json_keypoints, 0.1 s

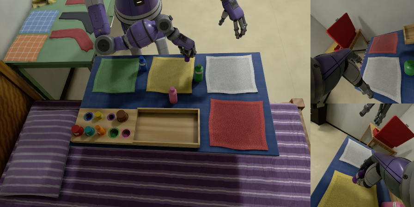R 328 161 121, 0 1 -100, 57 82 1, 20, tips 15 29 124, 24 64 126, 6 63 125, -10 43 56. L 363 359 243, 0 0 -100, -94 -34 0, 96, tips 15 12 123, 21 -106 124, 4 -106 125, -13 -107 122. Base. Camera 1094 -92 992, -52 2 -85, 25 96 -13
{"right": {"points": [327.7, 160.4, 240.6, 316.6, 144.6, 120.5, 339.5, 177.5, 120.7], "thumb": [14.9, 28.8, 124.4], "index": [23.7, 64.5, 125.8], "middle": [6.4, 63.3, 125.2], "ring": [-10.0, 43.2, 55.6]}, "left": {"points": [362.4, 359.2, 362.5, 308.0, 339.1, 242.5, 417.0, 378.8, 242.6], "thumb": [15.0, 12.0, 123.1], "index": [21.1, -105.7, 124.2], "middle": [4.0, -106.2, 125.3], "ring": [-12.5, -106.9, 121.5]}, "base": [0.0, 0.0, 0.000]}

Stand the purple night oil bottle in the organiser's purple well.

{"right": {"points": [323.8, 122.6, 245.6, 315.1, 113.3, 125.6, 331.0, 132.3, 125.6], "thumb": [17.8, 46.4, 118.6], "index": [22.7, 53.4, 122.8], "middle": [5.5, 56.4, 122.1], "ring": [-10.0, 43.3, 55.5]}, "left": {"points": [362.4, 359.2, 362.6, 308.0, 339.2, 242.6, 417.0, 378.9, 242.7]}, "base": [0.1, 0.2, 0.000]}
